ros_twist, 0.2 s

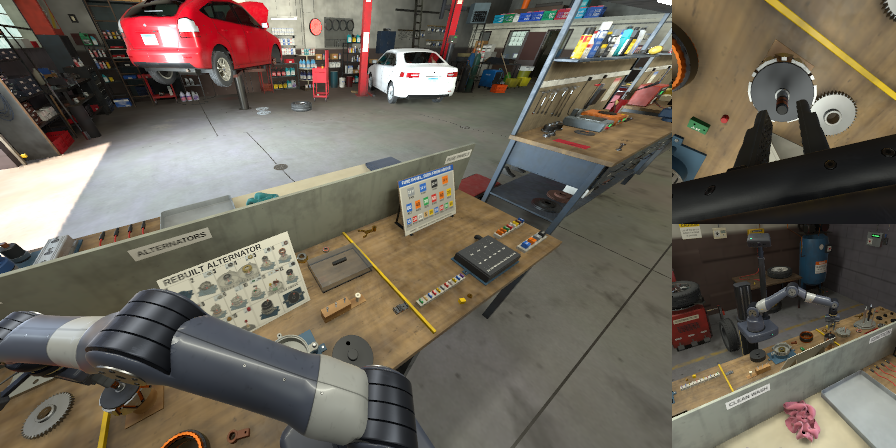R 452 506 195, 0 0 -100, 64 77 0, 28. Base. Camera 15 113 821, 67 -39 -63, -50 -87 0

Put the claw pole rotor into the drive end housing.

twist: {linear: {x: -0.002, y: -0.012, z: -0.113}, angular: {x: 0.00, y: 0.00, z: 0.00}}
gripper: {position: 0.028}
cmd_vel: {linear: {x: 0.000, y: 0.000}, angular: {z: 0.00}}
